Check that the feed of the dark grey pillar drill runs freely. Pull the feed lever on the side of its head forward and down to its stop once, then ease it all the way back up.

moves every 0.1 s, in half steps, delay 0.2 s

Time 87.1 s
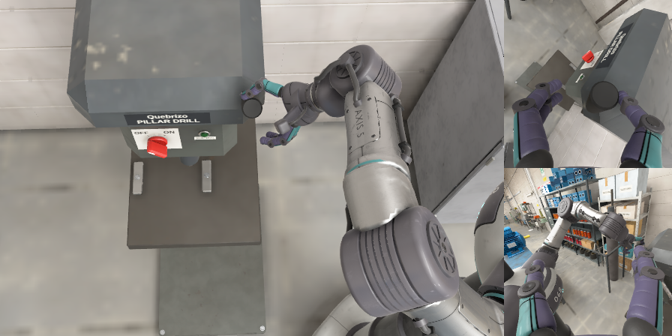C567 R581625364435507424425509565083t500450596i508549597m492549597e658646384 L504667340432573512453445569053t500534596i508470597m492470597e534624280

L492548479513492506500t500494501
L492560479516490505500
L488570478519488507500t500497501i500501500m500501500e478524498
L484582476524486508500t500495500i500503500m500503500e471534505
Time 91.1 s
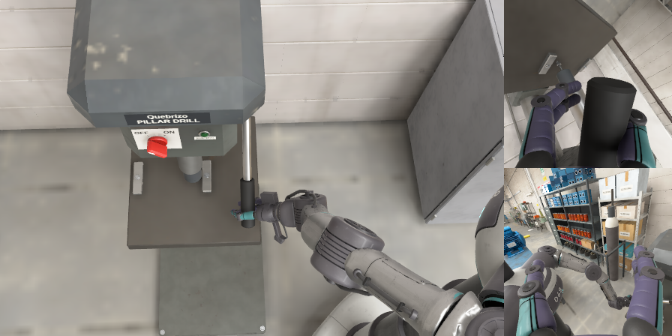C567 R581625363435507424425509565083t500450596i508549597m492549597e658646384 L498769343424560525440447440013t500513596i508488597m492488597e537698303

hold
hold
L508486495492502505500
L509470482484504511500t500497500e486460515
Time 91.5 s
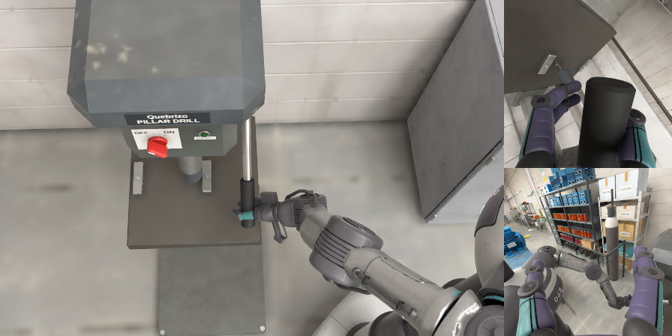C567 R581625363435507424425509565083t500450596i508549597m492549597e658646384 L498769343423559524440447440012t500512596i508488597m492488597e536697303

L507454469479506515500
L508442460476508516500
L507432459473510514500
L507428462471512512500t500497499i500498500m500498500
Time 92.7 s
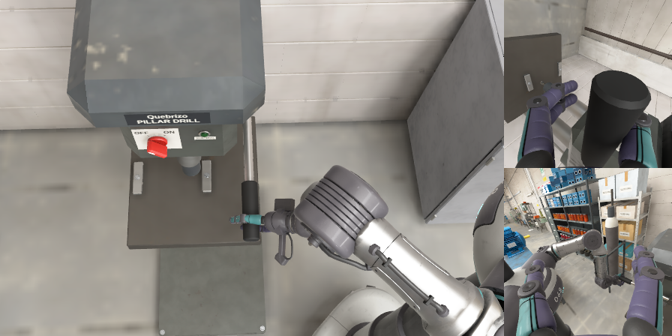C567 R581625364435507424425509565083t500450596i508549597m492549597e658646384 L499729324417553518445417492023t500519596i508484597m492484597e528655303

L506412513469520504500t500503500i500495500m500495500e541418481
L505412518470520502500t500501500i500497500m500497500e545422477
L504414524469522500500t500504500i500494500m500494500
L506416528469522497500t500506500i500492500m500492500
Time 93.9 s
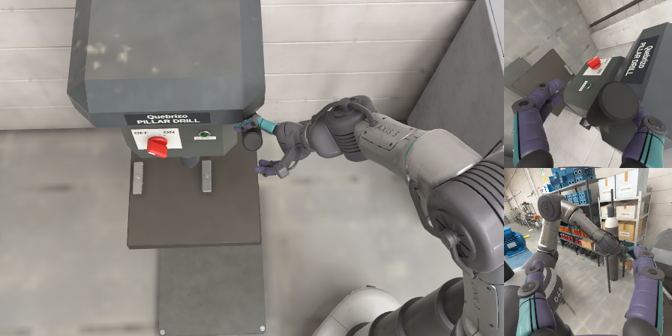C567 R581625364435507424425509565083t500450596i508549597m492549597e658646384 L503679335427567515451435558056t500537596i508470597m492470597e554616289

L507468511492506497500t500493500
L505476508495504497500t500492500
L504480505497502498500t500492500
L504484505496502500500t500492500
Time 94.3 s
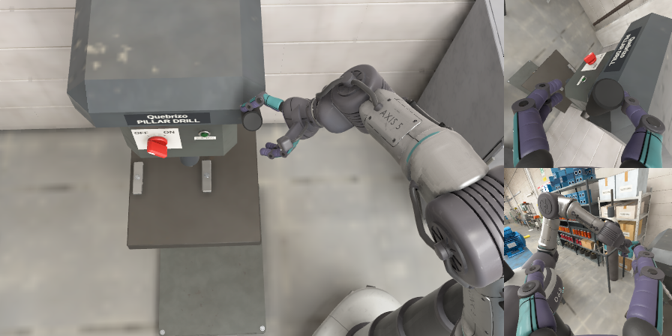C567 R581625364435507424425509565083t500450596i508549597m492549597e658646384 L505671338430570513453441565054t500535596i508470597m492470597e552615286

L504486505496504500500t500492500
L503486507497504498500
L502488508497502498500
L502488508497502498500
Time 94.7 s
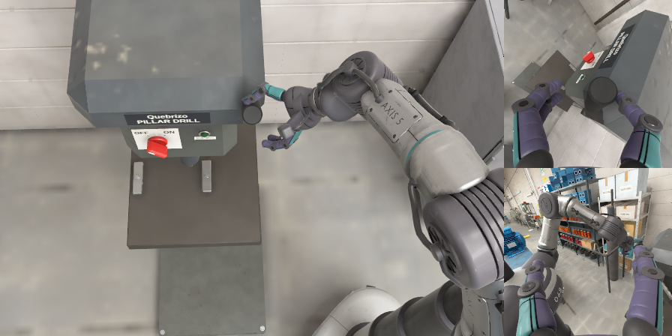C567 R581625364435507424425509565083t500450596i508549597m492549597e658646384 L505667340431572512453444568050t500531596i508470597m492470597e552616285

L503490511
L500494512
L500498507499500502500t500496499
Lt500499499
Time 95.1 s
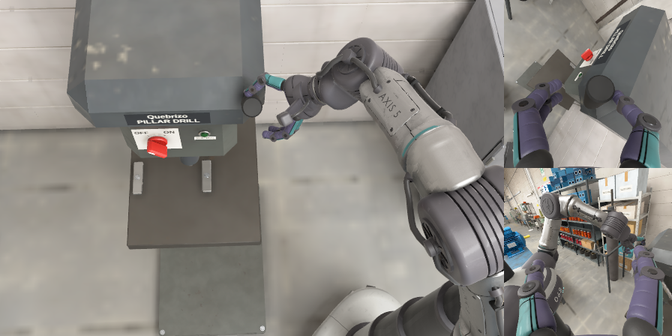C567 R581625364435507424425509565083t500450596i508549597m492549597e658646384 L505665342433573511453446570047t500529596i508470597m492470597e551616286

Lt500502500
Lt500503500
L503496499t500504501
L510484499t500506500i500497500m500497500
L521470501t500509500i500493500m500493500
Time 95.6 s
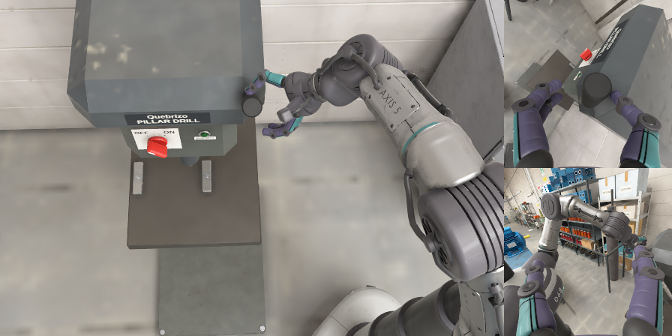C567 R581625364435507424425509565083t500450596i508549597m492549597e658646384 L505665343432573511453446570047t500528596i508470597m492470597e551617287

L535452501t500511500i500490500m500490500
L547438497t500512500i500489500m500489500
L555430492t500510501i500488500m500488500
L555430487t500510500i500490500m500490500
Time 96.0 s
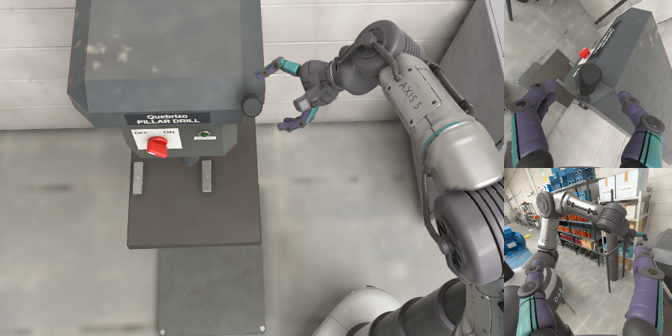C567 R581625364435507424425509565083t500450596i508549597m492549597e658646384 L511657343432573511453446570064t500538596i508463597m492463597e553615286

L547442485e515488476
L535458486e500494481
L517476492
hold
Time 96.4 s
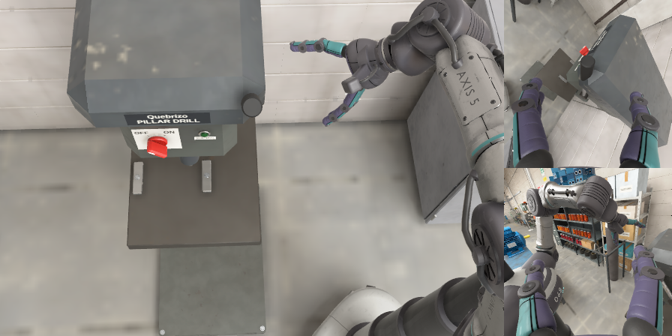C567 R581625364435507424425509565083t500450596i508549597m492549597e658646384 L522644340432573511453446570083t500549596i508451597m492451597e559612281

hold
hold
hold
hold
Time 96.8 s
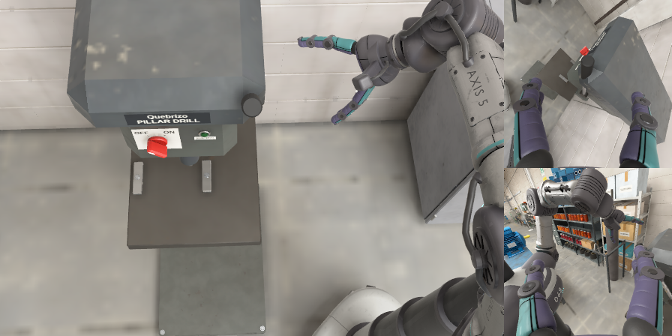C567 R581625364435507424425509565083t500450596i508549597m492549597e658646384 L523642340432573511453446570083t500550596i508451597m492451597e559611280

hold
hold
hold
hold
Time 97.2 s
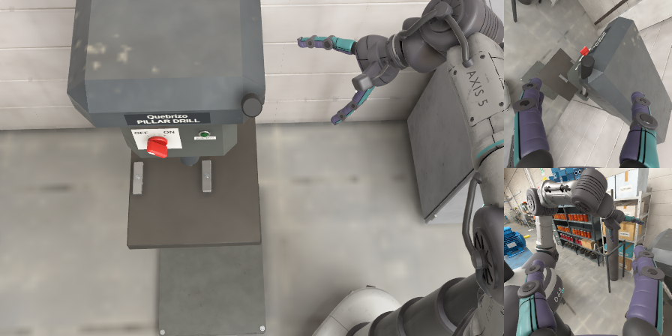C567 R581625364435507424425509565083t500450596i508549597m492549597e658646384 L523642340432573511453446570083t500550596i508451597m492451597e559611280

hold
hold
hold
hold
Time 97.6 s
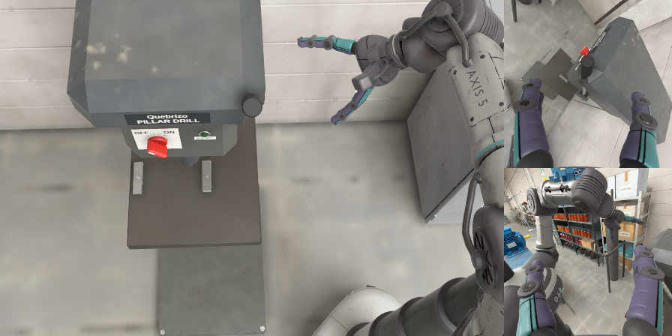C567 R581625364435507424425509565083t500450596i508549597m492549597e658646384 L523642340432573511453446570083t500550596i508451597m492451597e559611280

done
